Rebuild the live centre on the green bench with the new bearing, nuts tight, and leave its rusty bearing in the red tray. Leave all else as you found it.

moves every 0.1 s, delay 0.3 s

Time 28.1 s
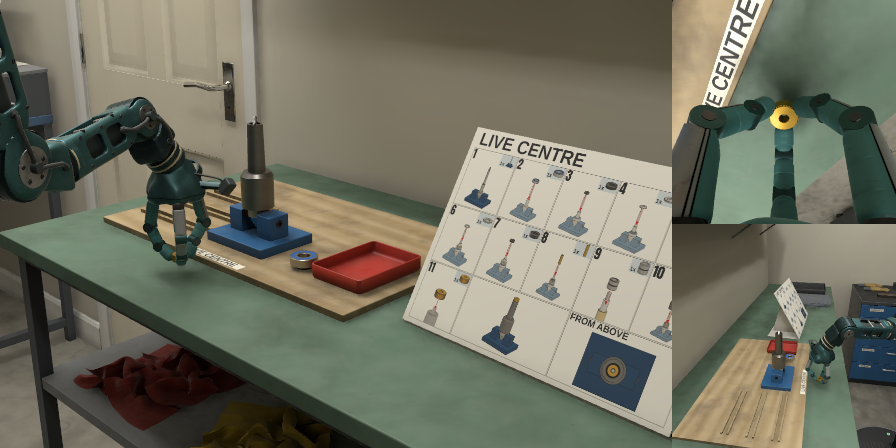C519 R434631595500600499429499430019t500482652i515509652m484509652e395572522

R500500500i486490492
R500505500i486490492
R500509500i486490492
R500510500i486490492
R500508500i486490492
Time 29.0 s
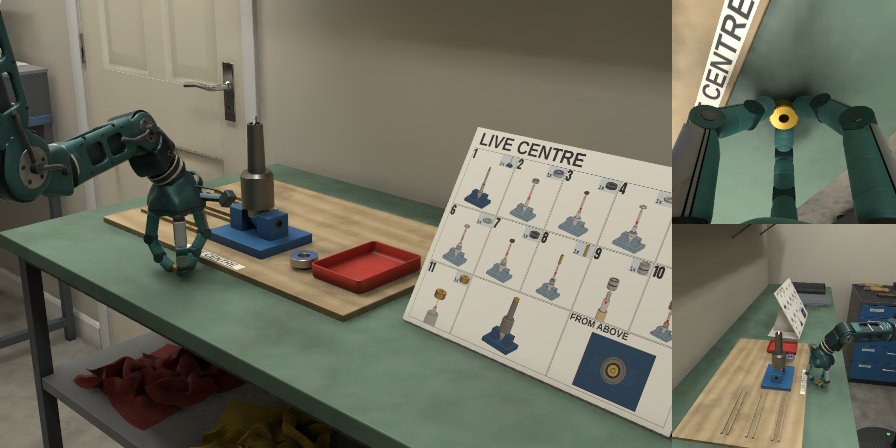C519 R434635595500600500429500430020t500482652i516509652m484509652e395572522

Rt500511495i486490492m514492493
Rt500504498i495497498m505497498
Rt500499500i501500500m499500500
Rt500499500i501501500m499501500
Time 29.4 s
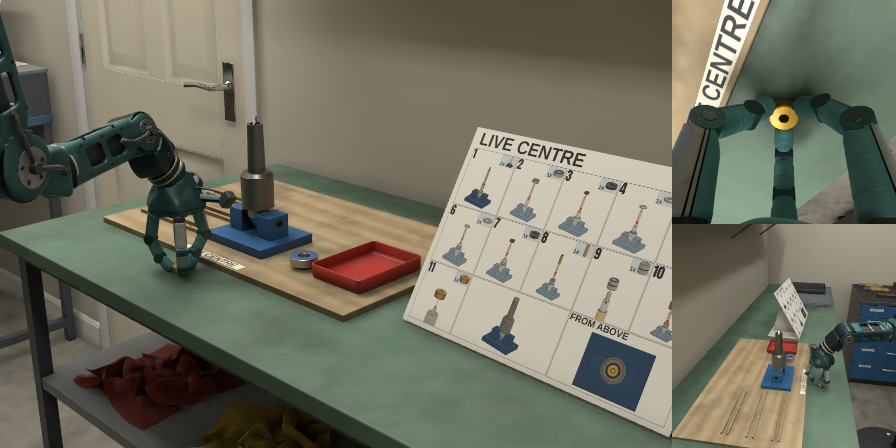C519 R434635595500600500429500430019t500482652i516509652m484509652e395572522

Rt500498500i502501500m498501500
Rt500497500i502501500m498501500
Rt500494500i506503500m495503500
Rt500489500i510506500m490506500
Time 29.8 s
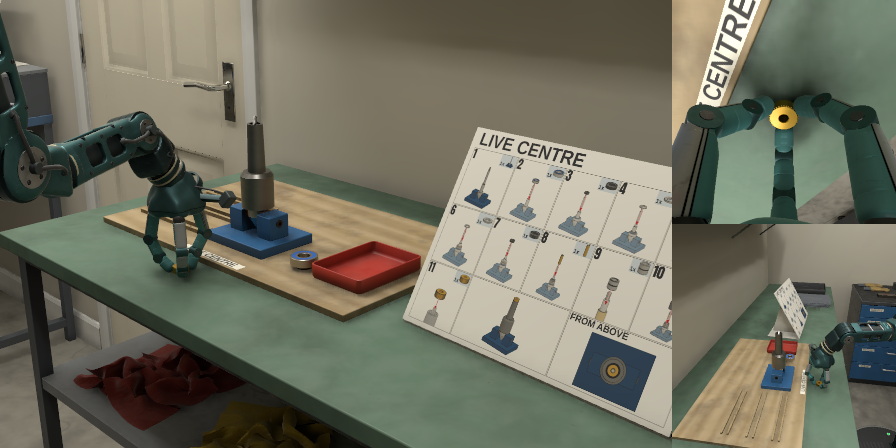C519 R434635595500600500429500430023t500481652i517510652m482510652e395572522

Rt500488501i511506501m489506501
Rt500490501i510506501m491505501
R500501500m493504501
R500496500t500499500i503502501m498501501
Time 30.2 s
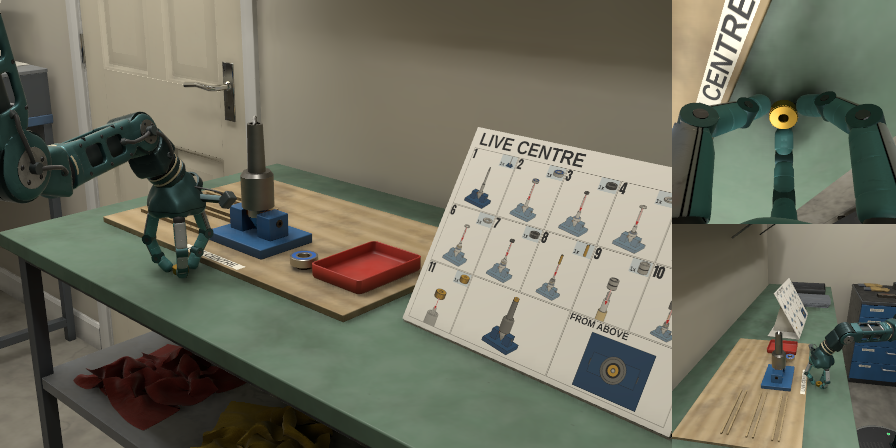C519 R434635595500600500429500430036t500473652i522513651m477513652e395572522

R500488500t500513496i485491495m515491495
R502476501t500529488i466480481m535480481
R505466503t500539478i455474464m545474464
R511456507500503500500t500490504i511506505m489506505
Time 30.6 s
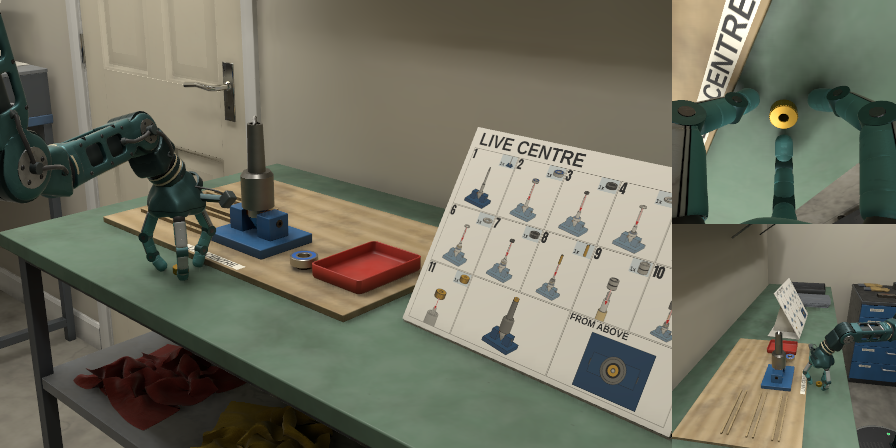C519 R434634595500600500429500430050t500467652i529517652m471517653e395572522

R516448510499506500500
R520445513499508500500t500480509
R522446515499509500500
R523447516500510500500t500499500
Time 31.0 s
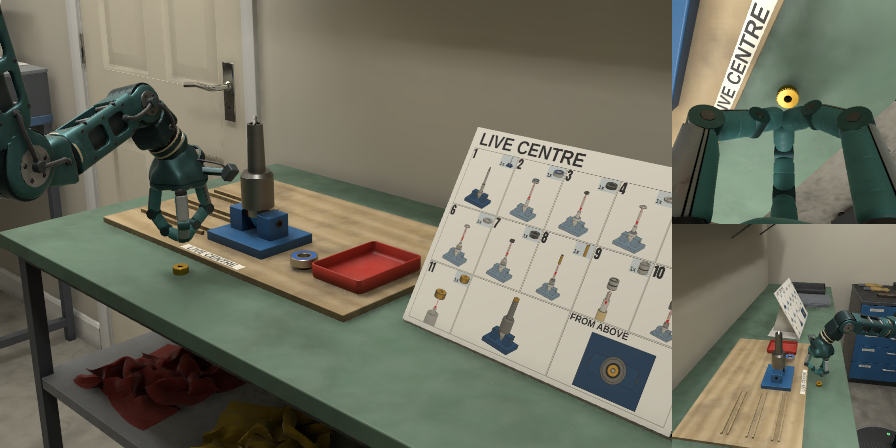C519 R437619597500600501427501432008t500485647i509505645m490506645e398571527

R523447518500509500500
R524448519500507500500t500499499
R525449522499505500500t500499500
R525454526
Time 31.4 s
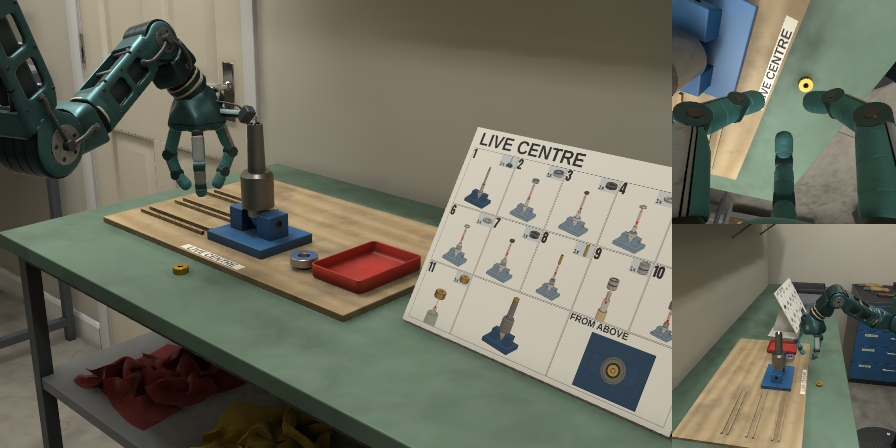C519 R446596603500600501419501442041t500471653i525514652m475515652e406565541

R525460530500500500500
R524476532500498500500
R522491532500496500500
R515504523500496500500
